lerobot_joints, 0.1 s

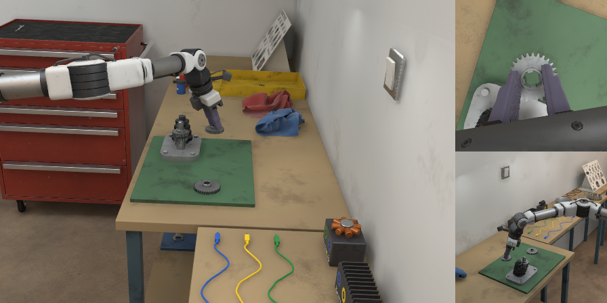R joints -3 98 -99 62 -89 66 28, 848 414 109, 29 22 -93, 63 -78 1, 25. Torso joints 635. Camera 1034 -1051 699, -9 90 -42, 99 12 4
{"j1.pos": -3.2, "j2.pos": 97.7, "j3.pos": -99.2, "j4.pos": 62.1, "j5.pos": -89.4, "j6.pos": 66.4, "j7.pos": 27.7, "grip.pos": 23, "t1.pos": 634.8}

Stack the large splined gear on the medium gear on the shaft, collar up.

{"j1.pos": 3.2, "j2.pos": 101.4, "j3.pos": -96.6, "j4.pos": 74.6, "j5.pos": -87.7, "j6.pos": 67.6, "j7.pos": 27.5, "grip.pos": 0, "t1.pos": 634.9}
